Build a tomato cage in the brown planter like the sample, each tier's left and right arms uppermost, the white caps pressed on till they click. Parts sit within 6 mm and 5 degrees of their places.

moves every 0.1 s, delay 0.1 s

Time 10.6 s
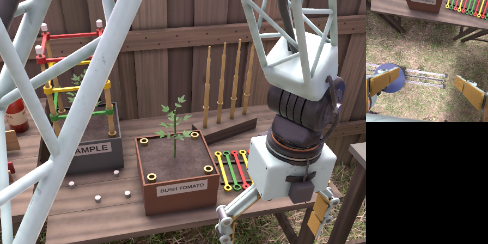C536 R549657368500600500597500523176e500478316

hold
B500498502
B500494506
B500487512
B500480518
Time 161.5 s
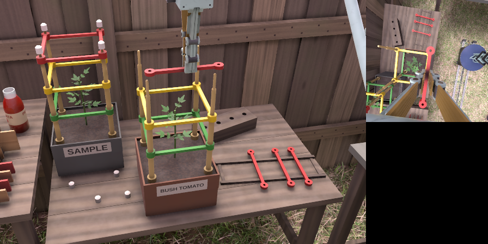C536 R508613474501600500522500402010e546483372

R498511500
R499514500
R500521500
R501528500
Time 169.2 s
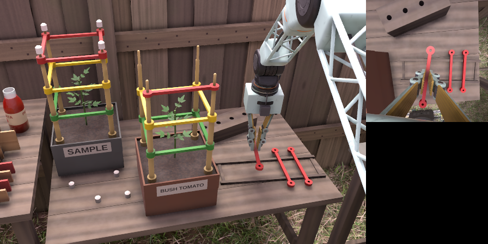C536 R571712519500600501600500494010e575550429

R483446497499514500500
R483446498499514500500
R484445497498514501500
R485446497498513501500
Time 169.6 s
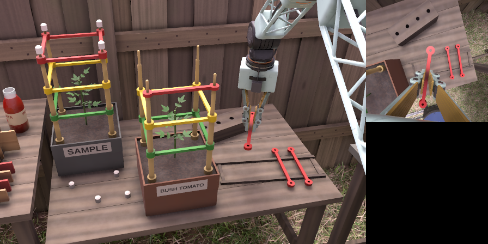C536 R565691518501600502597500476010e571538423

R484446497499513500500
R483446498499514500500
R482447497499514500500
R482448496499514500500
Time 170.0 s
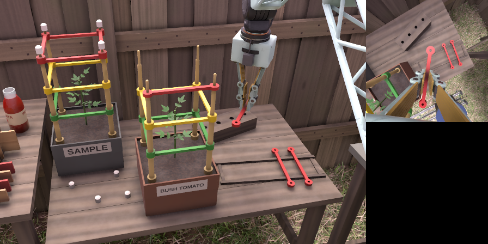C536 R558668517500600501590500456010e568526416

R479448496499515500500
R476449496499515501500
R473452495498515501500
R469454493499516500500
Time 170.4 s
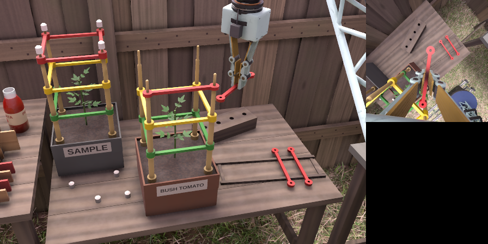C536 R547644516500600501576501435010e562514407

R465456493499517500500
R464458492499517500500
R462460493499517501500
R460462494499518501500
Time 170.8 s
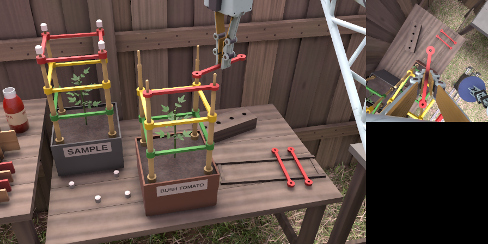C536 R533627513501600501560500420010e557509403

R458464497499518501500
R455469503499518500500
R455478510500517500500
R459489517500514501500
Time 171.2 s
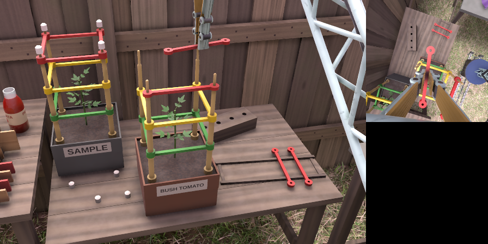C536 R515612514501600500536500407010e548510401

R469498518500510501500
R479505516500507501500
R488506510500504501500
R496504505
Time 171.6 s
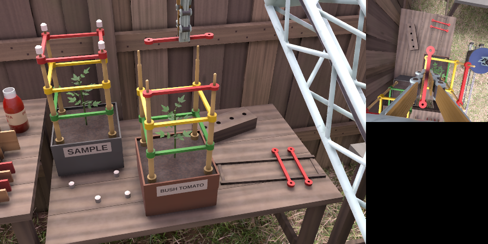C536 R503611521501600499522499403010e539523408

hold
hold
hold
hold
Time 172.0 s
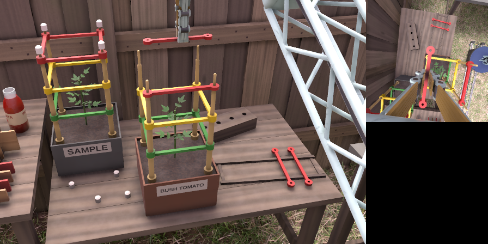C536 R503612521500600500522500402010e539525409

R494501499
R487502497
R484504496501500500500
R485505496
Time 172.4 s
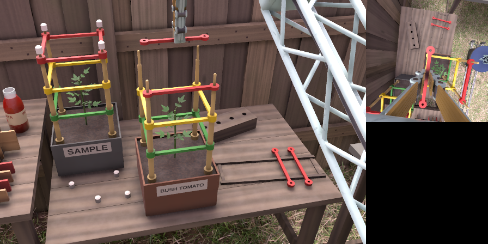C536 R499612521500600500522500402010e538526409

R490506498
R494508499
R498511500
R500514500
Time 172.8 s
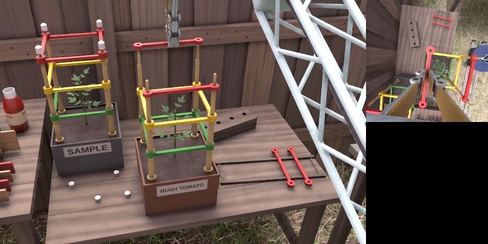C536 R496615520500600500522500402010e535526409

R501522500
R500528500
R500527500
R500520500
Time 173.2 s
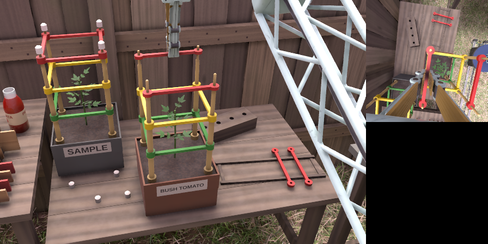C536 R496626520500600500522500402010e535528410

R500510500
hold
hold
hold
R500500500500500500510
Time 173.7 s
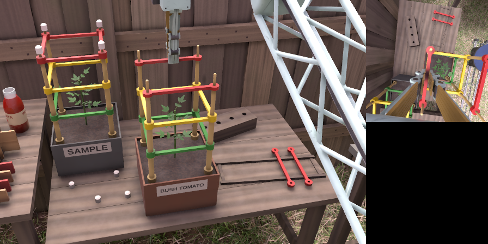C536 R496629520500600501522501402010e535528410

hold
hold
hold
R500494500
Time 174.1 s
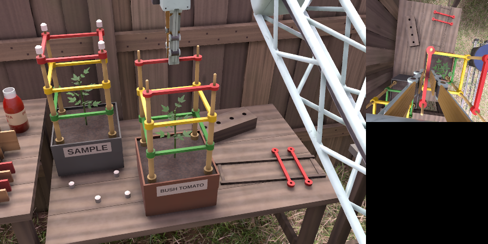C536 R496629520500600501522501402021e535528410

R500482500
R505476495500499500500
R512480487500496500500
R522494480500492500500
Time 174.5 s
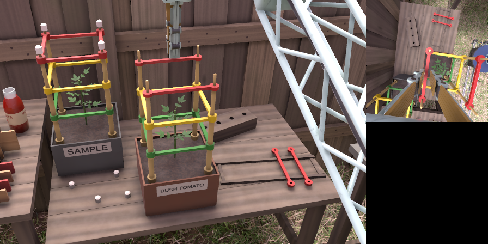C536 R497622519500600501523501403021e535525408

R532508473499488500500
R539521474499486500500
R542529481499485500500
R542535491499484499500
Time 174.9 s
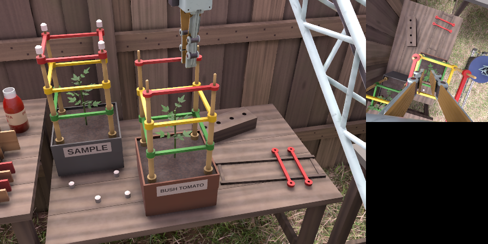C536 R513629507499600501543501410021e545508399

R542539500499484499500
R541539505499485499500
R541539509500485499500
R539539511500485499500
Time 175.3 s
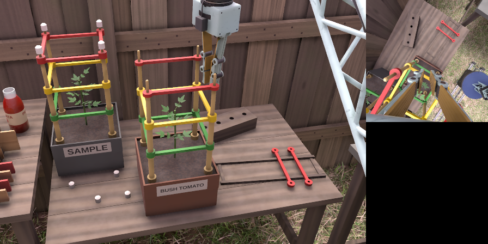C536 R528644507499600500561500421021e552510402

R539540511500485499500
R538541512500485500500
R538541510501485500500
R538541511501485499500
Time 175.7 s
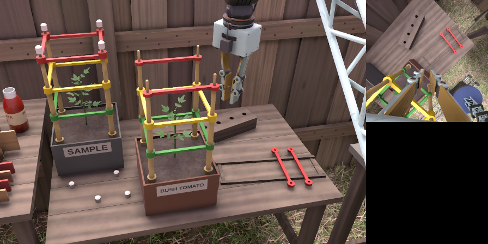C536 R545661511499600499577500436021e560517409

R538542510501485499500
R537542510501486499500
R537543509501485499500
R536543509501485499500
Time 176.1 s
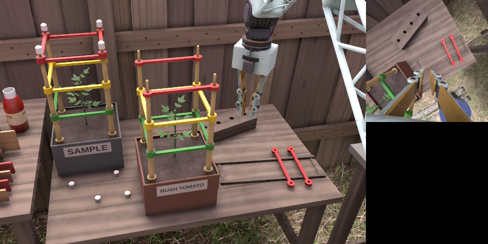C536 R561679515499600499589500455021e569527417

R536543510502485500500
R537542510502486500500
R537542510501486499500
R537543510501485499500
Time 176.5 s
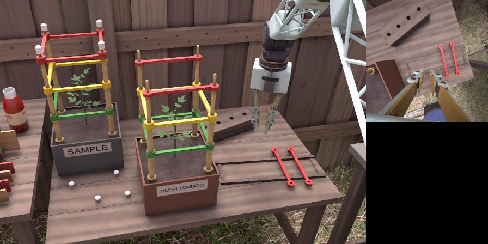C536 R577697518499600499597501476021e578539424

R537543509501485499500
R538542510502485499500
R536543510502485500500
R531542508502487500500
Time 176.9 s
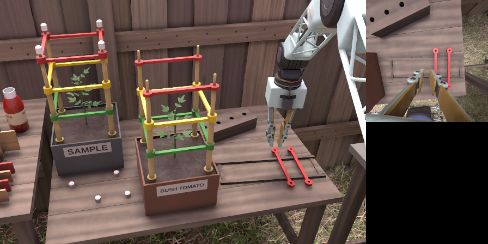C536 R593716521499600499600501499021e588554430

R523541506502491499500
R513534504502495499500
R506524502
R501513501
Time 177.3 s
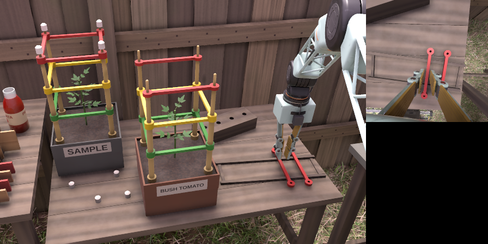C536 R602732523499600499599501511021e595569435

R500506500501500499500
hold
hold
hold
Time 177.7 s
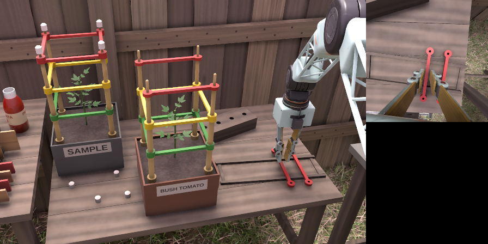C536 R602734523500600500599500511021e595571435

R500509500
R500517499
R500520499
R500514500
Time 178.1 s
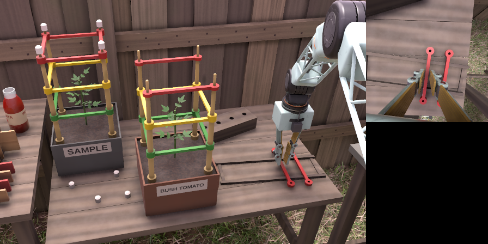C536 R602739523500600500599500511021e595574436

R500507501
hold
R500499500
hold
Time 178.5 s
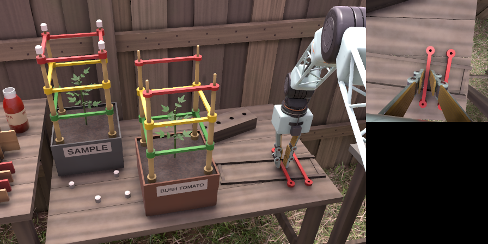C536 R602741523500600500599500511021e595577437

hold
hold
R500500500500500500479
hold
hold
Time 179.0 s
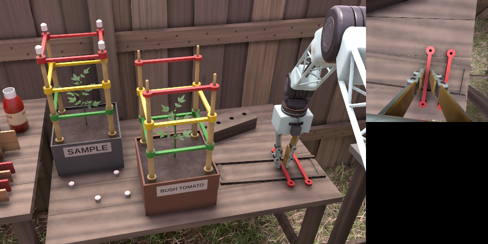C536 R602742523500600500599500511018e595577437

hold
hold
hold
R500493500
R500481500
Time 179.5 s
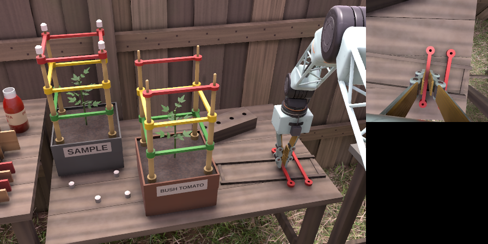C536 R602741523500600500599500511010e595576436

R495467499
R487458497499499500500
R479453497
R473452496499499499500
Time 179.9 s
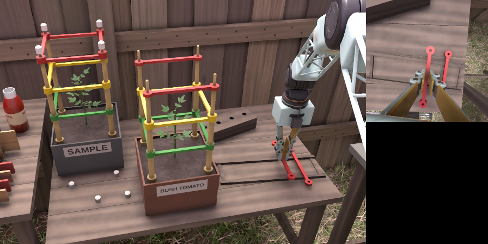C536 R600730523500600501599500512010e593566434

R470455495
R469455494498499500500
R470454494498498501500
R471453495
